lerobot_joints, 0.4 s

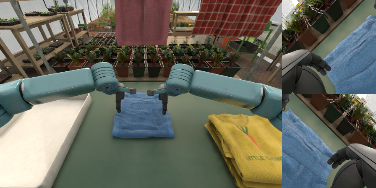R joints 95 30 -83 100 50 -82 71, 599 -99 57, -4 0 -100, 100 0 -4, 81, tips 15 -2 124, 21 94 126, 4 95 125. L joints 98 28 -87 97 52 -79 72, 607 95 57, -5 1 -100, -100 0 5, 75, tips 15 -2 124, 21 -92 125, 4 -92 125. Torso joints 186. Base. Head 0 40. Camera 207 0 448, 77 0 -64, 0 -100 0
{"right_j1.pos": 94.6, "right_j2.pos": 29.6, "right_j3.pos": -82.8, "right_j4.pos": 100.1, "right_j5.pos": 49.7, "right_j6.pos": -82.1, "right_j7.pos": 71.1, "right_grip.pos": 85, "right_thumb_x.pos": 15.0, "right_thumb_y.pos": -1.5, "right_thumb_z.pos": 124.4, "right_index_x.pos": 21.0, "right_index_y.pos": 94.5, "right_index_z.pos": 125.6, "right_middle_x.pos": 4.0, "right_middle_y.pos": 94.7, "right_middle_z.pos": 125.3, "left_j1.pos": 97.8, "left_j2.pos": 28.3, "left_j3.pos": -86.6, "left_j4.pos": 97.3, "left_j5.pos": 52.1, "left_j6.pos": -79.5, "left_j7.pos": 71.6, "left_grip.pos": 78, "left_thumb_x.pos": 14.7, "left_thumb_y.pos": -1.9, "left_thumb_z.pos": 124.4, "left_index_x.pos": 20.8, "left_index_y.pos": -91.8, "left_index_z.pos": 125.4, "left_middle_x.pos": 3.8, "left_middle_y.pos": -91.6, "left_middle_z.pos": 125.3, "t1.pos": 186.2, "forward.pos": 0.0, "left.pos": 0.0, "turn_left.pos": 0.0, "pan.pos": 0.0, "tilt.pos": 40.0}

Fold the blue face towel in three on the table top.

{"right_j1.pos": 92.4, "right_j2.pos": 30.3, "right_j3.pos": -83.7, "right_j4.pos": 102.4, "right_j5.pos": 48.3, "right_j6.pos": -82.2, "right_j7.pos": 73.1, "right_grip.pos": 84, "right_thumb_x.pos": 15.1, "right_thumb_y.pos": -1.4, "right_thumb_z.pos": 124.4, "right_index_x.pos": 20.9, "right_index_y.pos": 94.7, "right_index_z.pos": 125.5, "right_middle_x.pos": 4.1, "right_middle_y.pos": 94.5, "right_middle_z.pos": 125.3, "left_j1.pos": 96.4, "left_j2.pos": 29.1, "left_j3.pos": -88.2, "left_j4.pos": 99.8, "left_j5.pos": 50.9, "left_j6.pos": -79.0, "left_j7.pos": 74.2, "left_grip.pos": 78, "left_thumb_x.pos": 14.8, "left_thumb_y.pos": -1.7, "left_thumb_z.pos": 124.5, "left_index_x.pos": 20.8, "left_index_y.pos": -91.3, "left_index_z.pos": 125.3, "left_middle_x.pos": 3.8, "left_middle_y.pos": -91.6, "left_middle_z.pos": 125.3, "t1.pos": 186.8, "forward.pos": 0.0, "left.pos": 0.0, "turn_left.pos": 0.0, "pan.pos": 0.0, "tilt.pos": 40.1}
